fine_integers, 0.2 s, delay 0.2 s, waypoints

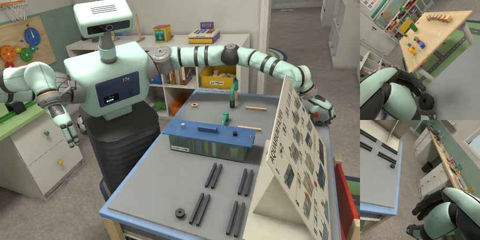R 462 -249 961, 0 0 -100, 100 0 0, 17, tips 12 24 105, 20 54 105, 5 55 106. L 705 577 786, 0 0 -100, -77 -64 0, 36, tips 13 -15 104, 20 -64 105, 5 -64 105. Base. Camera 1160 -258 1364, -75 40 -52, 52 84 -11
46164,-24859,96129,22174,22252,17,1716,1243,2439,10467,1964,5377,10528,515,5453,10570,70549,57738,78585,28404,-13359,-26,3638,1268,-1494,10406,2005,-6386,10520,542,-6399,10519,0,0,0

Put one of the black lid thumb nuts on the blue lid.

46098,-24879,96158,22067,22358,50,2323,1243,1939,10467,1964,5877,10528,515,5953,10570,70521,57739,78216,28366,-13484,-12,3043,1268,-1994,10406,2005,-5886,10520,542,-5899,10519,57,-80,0
